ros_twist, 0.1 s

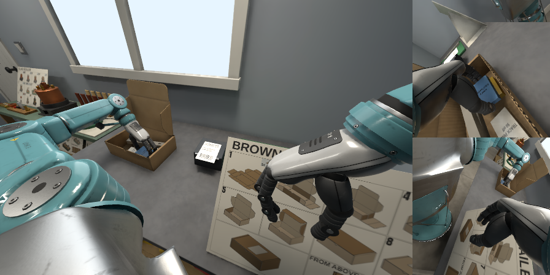R 337 62 1037, -7 -28 -96, -25 93 -26, 40, tips 15 20 125, 21 74 126, 4 75 125. L 254 601 843, 0 -1 -100, -45 89 -1, 65, tips 15 -6 124, 21 -86 125, 4 -86 125. Base. Head 51 35. Camera 180 69 1249, 51 64 -58, 78 -62 0

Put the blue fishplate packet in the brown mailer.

right_twist: {linear: {x: 0.000, y: 0.000, z: 0.000}, angular: {x: 0.00, y: 0.00, z: 0.00}}
right_gripper: {position: 0.040}
right_thumb: {thumb_x: 0.000, thumb_y: 0.000, thumb_z: 0.000}
right_index: {index_x: 0.000, index_y: 0.000, index_z: 0.000}
right_middle: {middle_x: 0.000, middle_y: 0.000, middle_z: 0.000}
left_twist: {linear: {x: 0.000, y: 0.000, z: 0.000}, angular: {x: 0.00, y: 0.00, z: -0.09}}
left_gripper: {position: 0.051}
left_thumb: {thumb_x: 0.009, thumb_y: 0.100, thumb_z: 0.001}
left_index: {index_x: 0.000, index_y: -0.070, index_z: 0.000}
left_middle: {middle_x: 0.000, middle_y: -0.030, middle_z: 0.000}
cmd_vel: {linear: {x: 0.000, y: 0.000}, angular: {z: 0.00}}
head: {pan: 0.00, tilt: 0.00}
